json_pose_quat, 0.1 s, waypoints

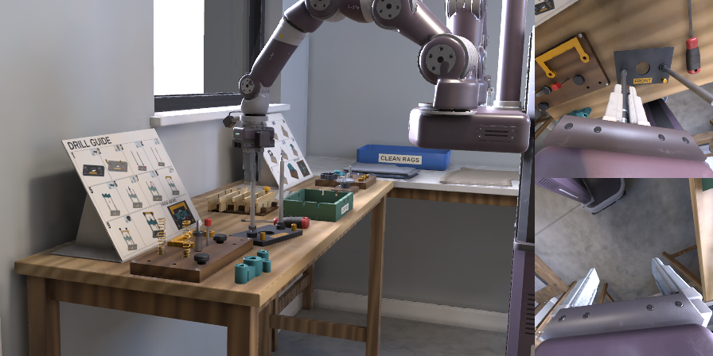R 51 -462 306, 0 0 -100, 96 -27 0, 94. L 523 111 164, 1 0 -100, -53 -85 0, 11. Base. Camera -83 1644 407, 34 -93 -15, -94 -35 2
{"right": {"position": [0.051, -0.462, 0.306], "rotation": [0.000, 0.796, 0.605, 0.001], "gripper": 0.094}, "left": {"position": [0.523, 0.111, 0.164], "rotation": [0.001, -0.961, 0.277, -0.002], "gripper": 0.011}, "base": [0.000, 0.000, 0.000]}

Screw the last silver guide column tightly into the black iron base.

{"left": {"position": [0.523, 0.110, 0.158], "rotation": [0.001, -0.961, 0.277, -0.001], "gripper": 0.000}}
